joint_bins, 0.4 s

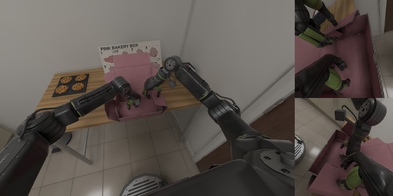R joints 49 35 -35 93 73 -89 -41, 507 -177 958, 5 -12 -99, 23 97 -11, 38, tips 14 15 125, 23 67 126, 6 67 125, -10 40 66, -21 39 60. L joints 70 7 -81 73 59 -68 2, 523 -53 885, 2 30 -95, -48 84 25, 35, tips 15 -22 124, 24 -72 125, 6 -71 125, -10 -40 66, -21 -39 59. Torso joints 454. Base. Head -17 48. Camera 96 -22 1422, 65 -19 -74, -29 -96 0

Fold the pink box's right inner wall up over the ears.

139 115 110 121 110 117 139 95 129 128 127 128 128 128 128 128 128 128 128 128 128 128 128 128 128 128 128 128 128 128 126 128 128 128 128 128 128 128 128 128 128 128 128 128 128 128 128 128 128 128 128 128
